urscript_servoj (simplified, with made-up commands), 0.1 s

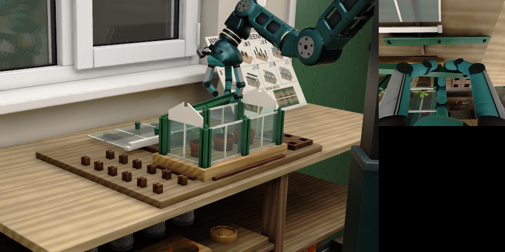R joints -38 35 76 36 -96 119, 433 352 1034, -2 -5 -100, 31 -95 4, 25, tips 0 -19 150, 15 9 149, -22 13 153. Torso joints 832. Base. Camera -1211 400 1380, 97 3 -25, 4 -100 3
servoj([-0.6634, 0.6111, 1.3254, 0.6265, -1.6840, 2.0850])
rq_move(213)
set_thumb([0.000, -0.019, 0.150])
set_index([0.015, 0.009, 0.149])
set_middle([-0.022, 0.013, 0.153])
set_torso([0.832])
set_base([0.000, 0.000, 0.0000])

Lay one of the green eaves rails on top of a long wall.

servoj([-0.7154, 0.5842, 1.4921, 0.6561, -1.7801, 2.2334])
rq_move(238)
set_thumb([0.000, -0.014, 0.148])
set_index([0.007, 0.003, 0.145])
set_middle([-0.005, 0.003, 0.144])
set_base([0.000, 0.000, -0.0001])
